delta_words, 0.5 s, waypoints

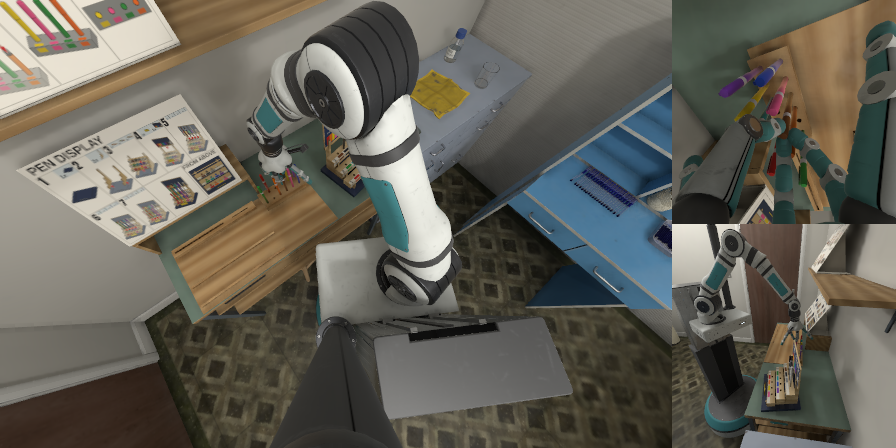R -202 697 467, -8 99 10, -57 4 -82, 6, tips 0 -11 147, 107 -35 134, 7 9 146, -6 8 147, -104 -34 136. Base. Camera 1705, 0 93 36, 100 0 0

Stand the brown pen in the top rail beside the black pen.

R up 10 close 6t500507496i490503507m496495496r505494496l511504507 B500500500
